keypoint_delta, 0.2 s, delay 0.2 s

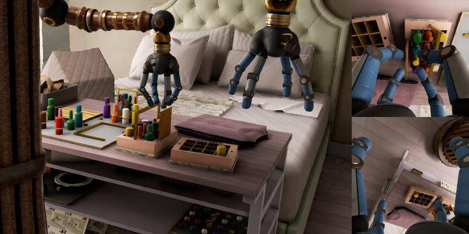R 255 227 1096, 0 100 0, -77 0 64, 195, tips 0 -110 179, 109 0 179, 0 109 179, -109 0 179. L -34 360 1526, 2 100 1, -92 2 -39, 47, tips 0 33 179, 33 0 178, -1 -34 178, -33 0 179. Base. Camera 553, 2 26 96, 100 -6 0

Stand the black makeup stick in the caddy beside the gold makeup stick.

R500500500500500500500501500t500500500m500500500 L397502566498499503493502493i500500500m500500500r500500500 B500500500
